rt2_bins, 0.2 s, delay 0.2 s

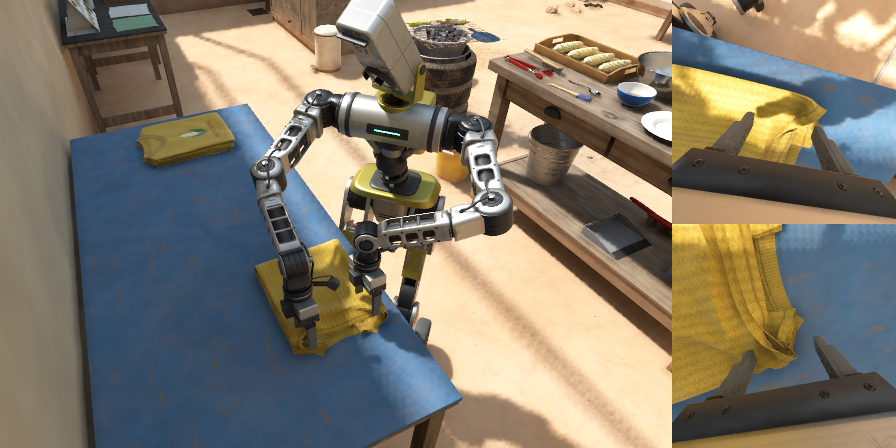R 596 -43 847, 14 15 -98, 66 72 21, 80. L 441 64 849, 6 6 -100, 67 74 8, 80. Base. Camera 1213 278 1795, -71 -28 -65, -36 93 0

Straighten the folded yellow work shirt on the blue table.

0 134 134 129 131 124 128 69 128 128 128 128 128 128 70 128 128 128
